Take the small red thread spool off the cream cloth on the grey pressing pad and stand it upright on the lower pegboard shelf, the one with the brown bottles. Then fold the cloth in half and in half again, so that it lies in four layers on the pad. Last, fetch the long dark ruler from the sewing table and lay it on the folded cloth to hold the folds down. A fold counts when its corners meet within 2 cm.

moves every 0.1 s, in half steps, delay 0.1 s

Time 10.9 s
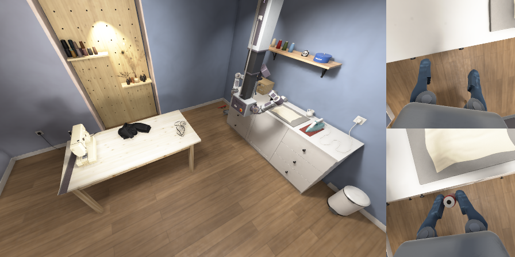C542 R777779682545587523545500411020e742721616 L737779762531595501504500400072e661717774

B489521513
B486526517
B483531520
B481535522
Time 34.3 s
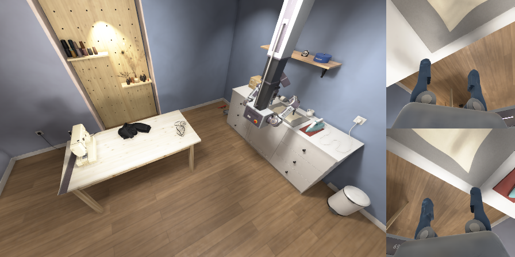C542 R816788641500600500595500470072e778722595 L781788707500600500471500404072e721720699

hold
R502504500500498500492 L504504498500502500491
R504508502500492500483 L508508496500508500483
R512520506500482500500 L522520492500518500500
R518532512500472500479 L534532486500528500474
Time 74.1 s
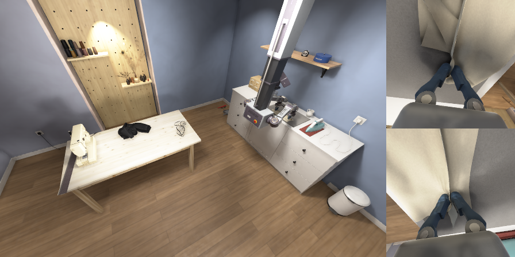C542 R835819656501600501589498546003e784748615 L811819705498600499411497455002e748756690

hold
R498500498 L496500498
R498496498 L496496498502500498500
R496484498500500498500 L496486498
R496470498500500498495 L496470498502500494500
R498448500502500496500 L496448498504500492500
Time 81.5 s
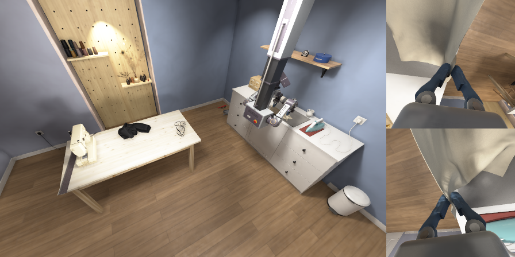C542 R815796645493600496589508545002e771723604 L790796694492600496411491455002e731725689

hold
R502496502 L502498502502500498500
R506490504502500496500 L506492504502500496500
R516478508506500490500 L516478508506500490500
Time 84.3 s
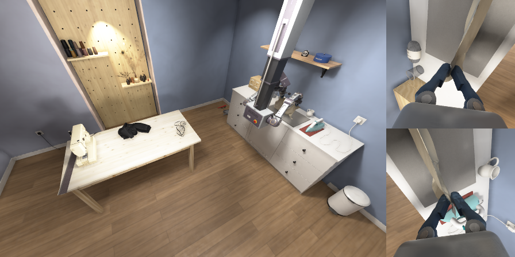C542 R839766658538591519581458541002e768721606 L814766707537591519419542459002e730723683

hold
hold
hold
hold
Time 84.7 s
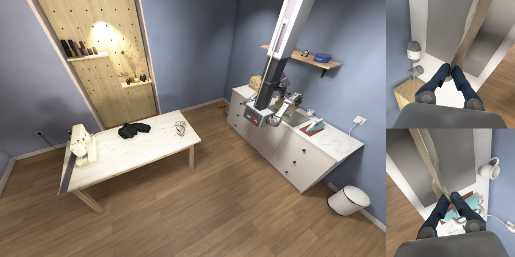C542 R839766658538591519581458541002e768721606 L814766707537591519419542459002e730723683

hold
hold
R498498504 L498500504
R496496508 L496502508
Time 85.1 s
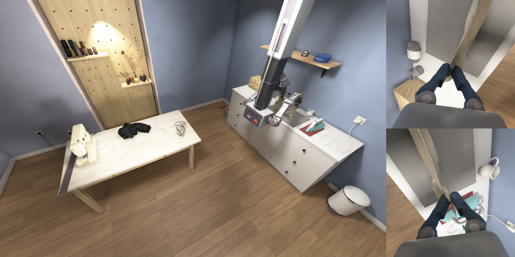C542 R839766658538591519581458541002e768721606 L814766707537591519419542459002e730723683

R490494516 L492504516
R486492524 L488504524
R482490528 L484506530
R482490530 L484506532
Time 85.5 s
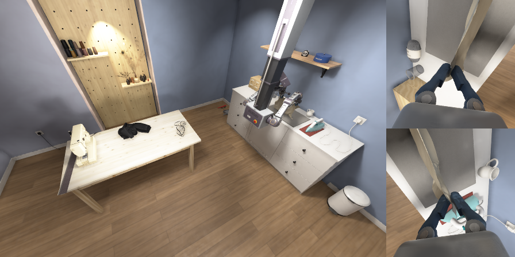C542 R837765661538591519581458541002e767722608 L813767710537591519419542459002e729722685

R486492526 L488506528
R490494518 L490504520
hold
R498498504
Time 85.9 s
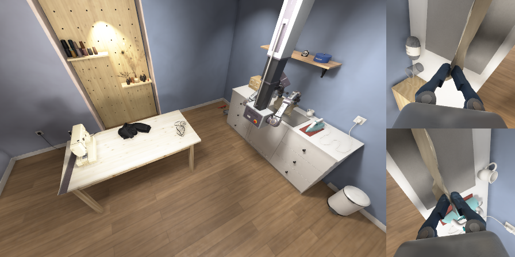C542 R835764664538591519581458541002e766722610 L811767713538591519419542459002e727721687

hold
hold
hold
hold
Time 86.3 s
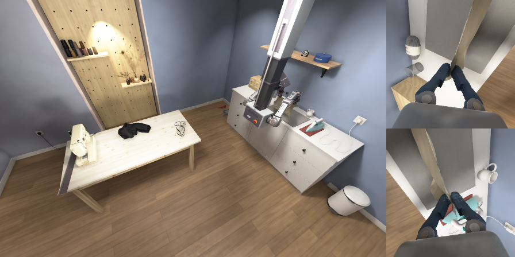C542 R835764664538591519581458541002e766723610 L811767714537591519419542459002e727721687

hold
hold
hold
hold
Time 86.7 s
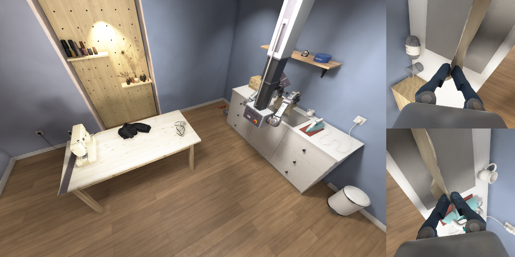C542 R835764664538591519581458541002e766723610 L811767714537591519419542459002e727721687

hold
hold
hold
hold
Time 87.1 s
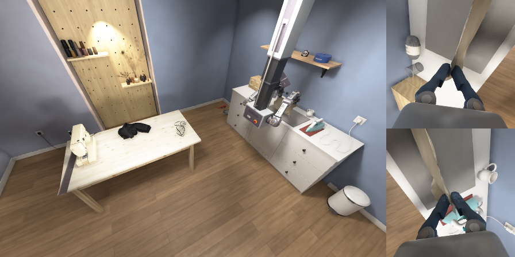C542 R835764664538591519581458541002e766723610 L811767714537591519419542459002e727721687

hold
hold
hold
hold
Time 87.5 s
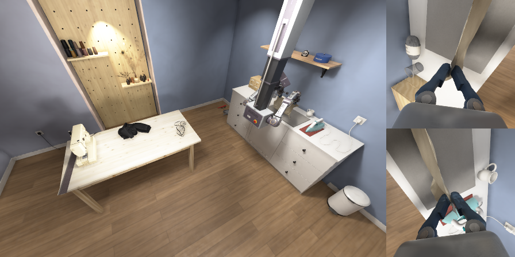C542 R835764664538591519581458541002e766723610 L811767714537591519419542459002e727721687

hold
hold
hold
hold
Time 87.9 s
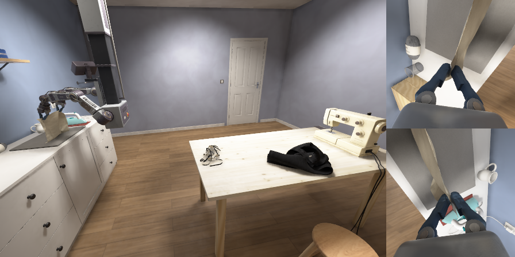C521 R169580618459591493411458485002e251539650 L177584564458591493589542515002e265538564

hold
hold
hold
hold
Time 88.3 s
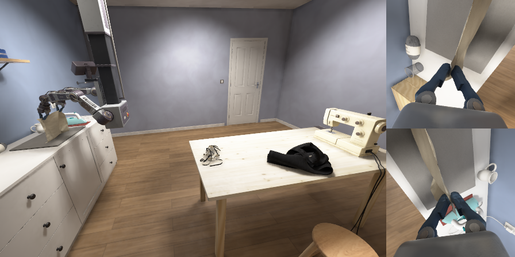C521 R169580618459591493411458485002e251539650 L177584564458591493589542515002e265538564

hold
hold
hold
hold
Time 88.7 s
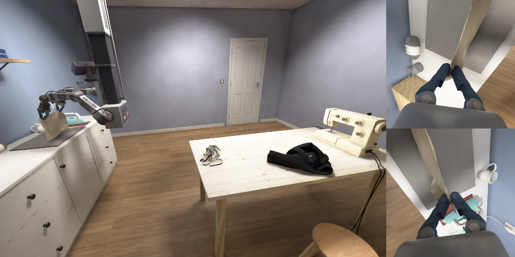C521 R169580618459591493411458485002e251539650 L177584564458591493589542515002e265538564

hold
hold
hold
hold
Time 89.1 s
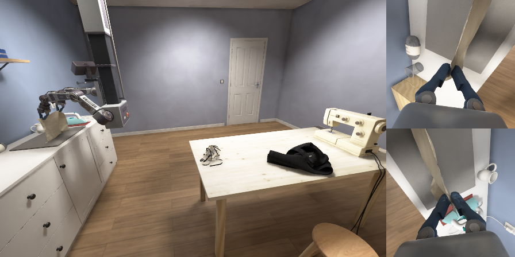C521 R169580618459591493411458485002e251539650 L177584564458591493589542515002e265538564

hold
hold
hold
hold
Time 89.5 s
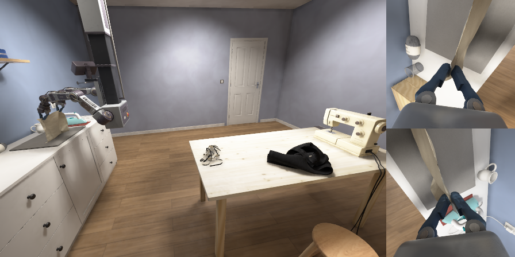C521 R169580618459591493411458485002e251539650 L177584564458591493589542515002e265538564

hold
hold
hold
hold
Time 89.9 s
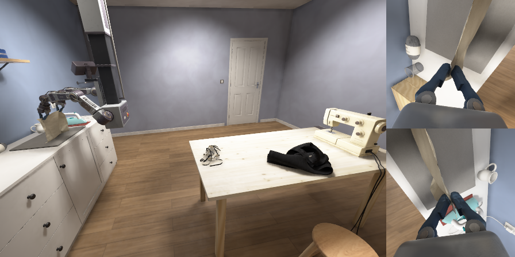C521 R169580618459591493411458485002e251539650 L177584564458591493589542515002e265538564

R498496501499500503500 L498496501501500502500
R494492502499498503500 L494490502
R486476502499494509500 L487476504499500509500
R477462505498488513500 L477460507498500513500
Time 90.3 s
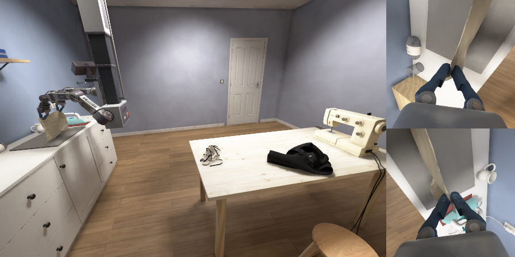C521 R168579618457590492411457484002e251539650 L177583564457590493589543515002e265538564

R463448510496482520500 L462448512496500522500
R454446513493478523500 L449444516496500528500
R442454516489476526500 L433454521494500533500
R436466516490474528500 L423464522494500535500
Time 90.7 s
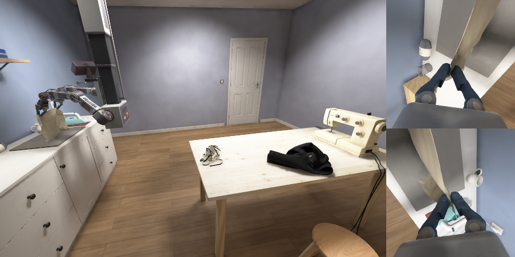C521 R161571620449584484419446477002e249540653 L169575566446583491582555514002e263540567

R434480517488474529500 L415478525495500537500
R433488519488474529500 L415486525495500537500
R435494519488476527500 L423494522494500533500
R436496518489476526500 L437496520494500529500
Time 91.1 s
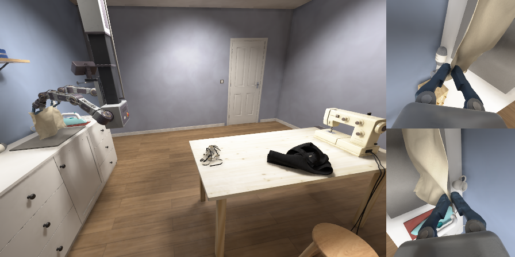C521 R151568622440575471432433470002e244543659 L156572570431571488570570512002e256548570

R443498514491480524500 L456498514496500520500
R454498513491482519500 L473498508498500513500
R467498508494488514500 L486500502
R479498507
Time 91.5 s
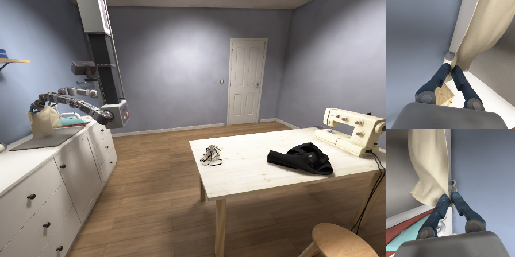C521 R143568625435566462443425466002e238548663 L151571571425565487564576511002e253553572

R490500503497496505500
R496500501
hold
hold
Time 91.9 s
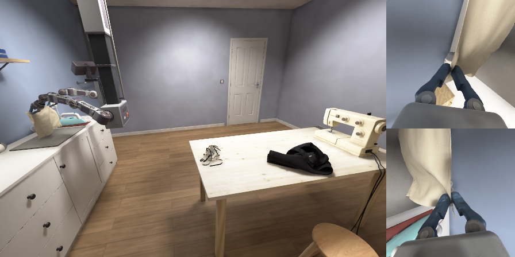C521 R142568625435564460445423466002e237549663 L150572571424564487563577511002e253554572

hold
hold
hold
hold
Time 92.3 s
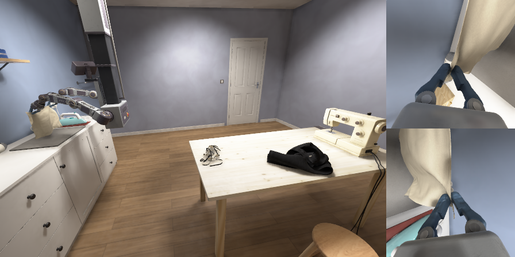C521 R142568625435564460446423466002e237549663 L150572571424564487563577511002e253554572

hold
hold
hold
hold
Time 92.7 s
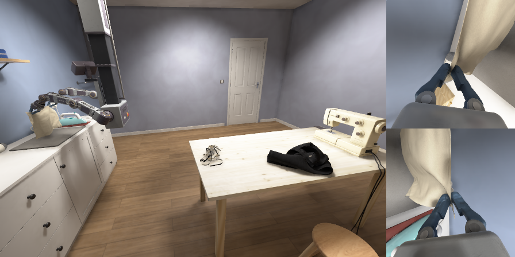C521 R142568625435564460445423466002e237549663 L150572571424564487563577511002e253554572

hold
hold
hold
hold
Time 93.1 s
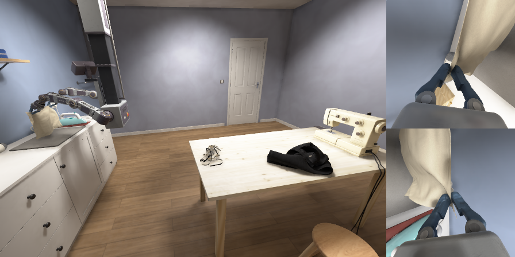C521 R142568625435564460445423466002e237549663 L150572571424564487563577511002e253554572

hold
R502504499 L503504501
R504510501501502497500 L504510501501500497500
R513526500503504495500 L513524500501500496500
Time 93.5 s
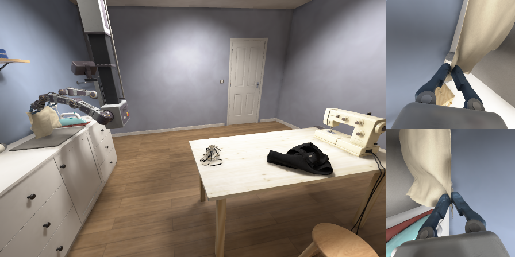C521 R142569625435564460445423466002e238548663 L151572571425564487563577511002e253553572

R523542499504506492500 L523538499501500491500
R537552499505508490500 L537546497502500487500
R550556499507510483500 L549550497504500480500
R563550499511514476500 L562544497504500473500e527462481
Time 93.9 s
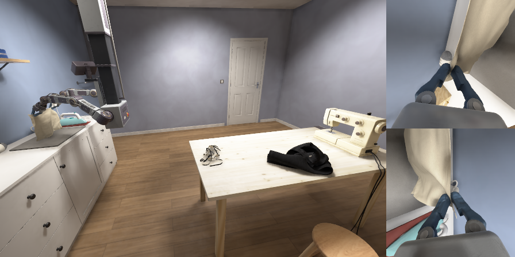C521 R146576625436568464440427467002e242543663 L155579571429569488568572512002e257548570

R573544498513518469500 L571538499504500467500
R579536498516520464500 L577534497505500463500
R584534499517522461500 L581532497506500460500
R582530499518520463500 L577528497506500460500
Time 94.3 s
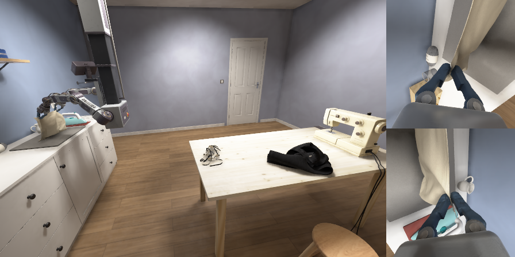C521 R160583625448583478423444469002e248538659 L168585571444583490581556514002e261542568

R575526497514520466500 L570524497506500465500
R558518498511514474500 L554518498504500472500
R539512498507510481500 L535512499502500480500
L519506500503500489500
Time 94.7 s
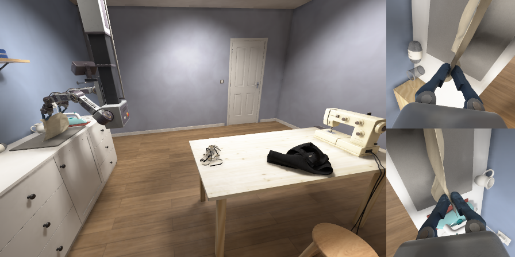C521 R169586625458590486415456472002e252536656 L176588570456590492588544515002e264539566

R508502499503502495500
hold
hold
hold
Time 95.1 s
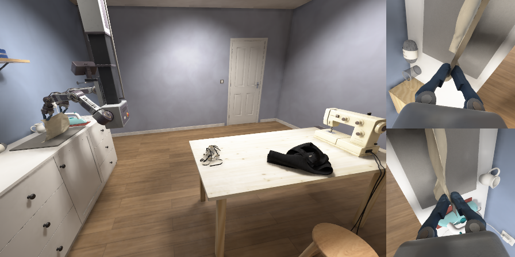C521 R170586624460591487414458473002e252536655 L177588570458591493589542515002e264539566

hold
hold
hold
hold
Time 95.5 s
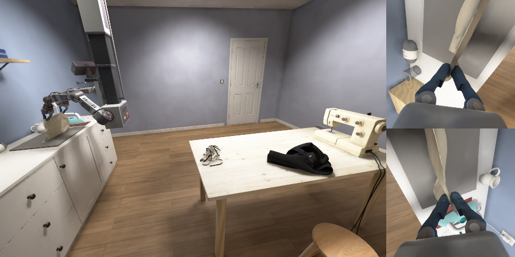C521 R170586624460591487414458473002e252536655 L177588570458591493589542515002e264539566

hold
hold
hold
hold
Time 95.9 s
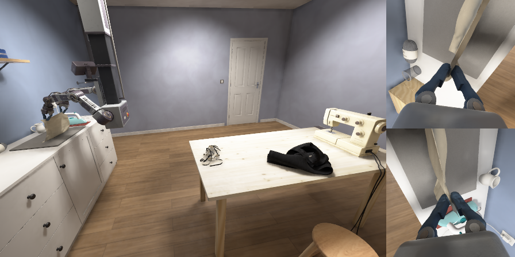C521 R170586625460591487414458473002e252536655 L177588570458591493589542515002e264539566

hold
hold
hold
hold
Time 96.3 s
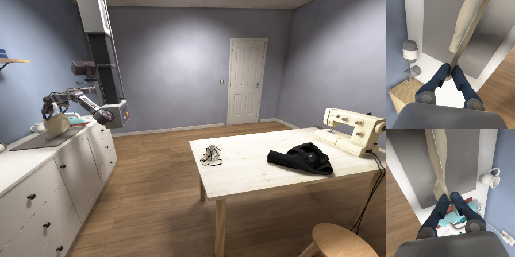C521 R170586625460591487414458473002e252536655 L177588570458591493589542515002e264539566

hold
R504502501 L504502501
R511504501501502496500 L511502501501500496500
R527510504503504491500e507494508 L529504506501500491500
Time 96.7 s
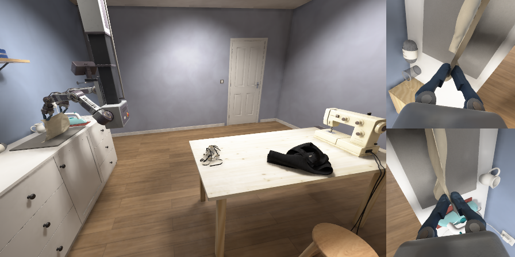C521 R170586625460591487413458473002e253536655 L178588570459591493590542515002e264539566

R542514508503506484500e511490509 L547508508502500485500
R556522510506508479500 L564514511504500480500
R567530512507508477500 L573520513503500476500
R573538513507508475500 L578532513504500473500
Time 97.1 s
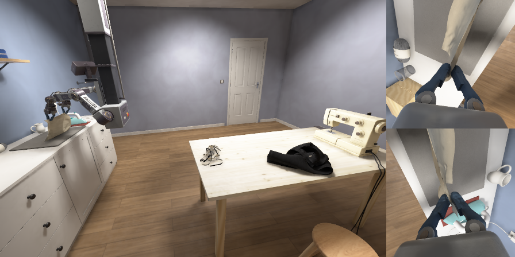C521 R178589626468594491409467475002e255534657 L187590572467594495593533516002e268536565

R578546513507508475500 L578542513504500473500
R578552515505508475500 L576552516505500475500
R581556516505508475500 L574556516505500475500
R583556516505508475500 L572558515505500475500
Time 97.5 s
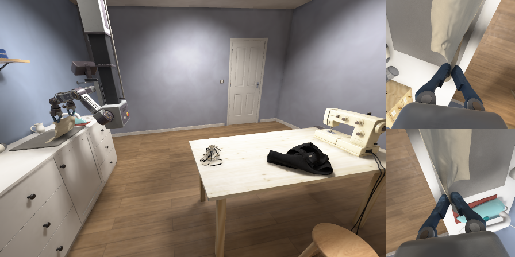C521 R190597628481598495404480479002e259531658 L199597574480598497597520517002e272533563

R583558516505508475500 L569560514504502473500
R580558515505506475500 L565560513504500473500
R571558513505506475500 L556558512503500476500
R541550510505504475500 L530550507503500476500
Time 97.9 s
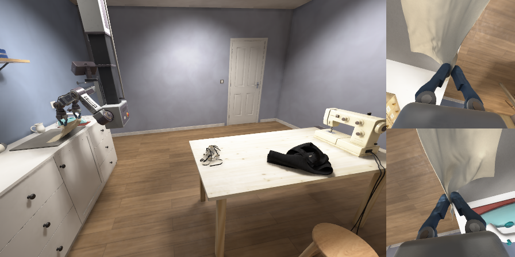C521 R203607631493600499402493482002e261530660 L209607577494600499598506517002e272533560

R503540503505504477500 L499540503504500478500
R463528495504502480500 L465526496504500480500
R439520492503502484500 L447518492503500482500
R441514491501500489500 L451510490
